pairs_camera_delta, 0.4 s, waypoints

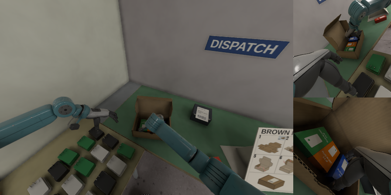R 95 195 642, 31 75 59, 14 -65 75, 80, tips 15 0 125, 21 94 126, 4 94 125. L -214 156 535, 12 83 55, -74 44 -51, 92, tips 15 7 124, 22 -100 126, 4 -100 126. Base. Camera 601, 0 -76 -66

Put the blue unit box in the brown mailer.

R: position x=+0 y=+8 z=+7 rotation rx=+0.1 ry=-0.1 rz=+0.0 grip=-15 thumb thumb_x=+1 thumb_y=+13 thumb_z=+1 index index_x=+0 index_y=-8 index_z=+1 middle middle_x=+0 middle_y=-6 middle_z=+0 | L: position x=+0 y=-1 z=+0 rotation rx=-0.1 ry=+0.0 rz=+0.1 grip=-1 thumb thumb_x=+0 thumb_y=-1 thumb_z=+0 index index_x=+0 index_y=+1 index_z=+0 middle middle_x=+0 middle_y=+1 middle_z=+0 | base forward=+0 left=+0 turn_left=+0.0
